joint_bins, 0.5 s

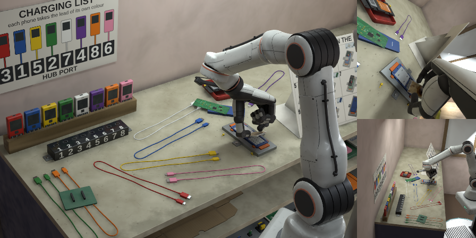R joints 28 17 111 -67 88 68, 375 -323 43, -37 14 -92, -32 -95 -2, 21, tips 24 36 155, 25 95 156, 9 62 99, -14 58 88, -30 57 79. Torso joints 422. Camera -144 1156 1139, 39 -72 -57, -85 -52 8

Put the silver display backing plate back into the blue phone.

96 74 196 134 56 207 11 128 129 128 128 127 128 128 128 124 128 129 125 128 129 125 128
